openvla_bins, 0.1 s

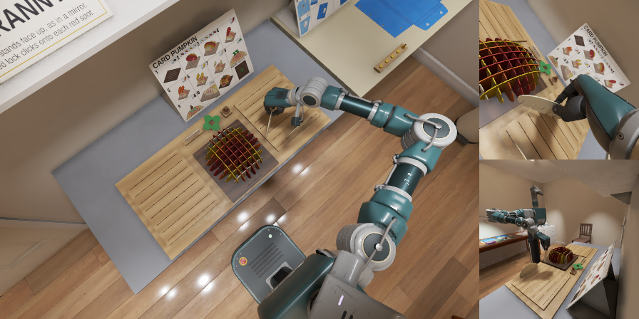R 121 -178 969, -3 27 96, -93 -37 8, 0, tips 15 39 124, 17 52 125, 7 44 67, -10 41 61, -22 40 54. Base. Camera 1082, 1 -28 -96

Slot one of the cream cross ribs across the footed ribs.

116 133 118 128 123 115 0 128 128 128 128 128 128 128 128 128 128 128 128 128 128 128 128 128 128
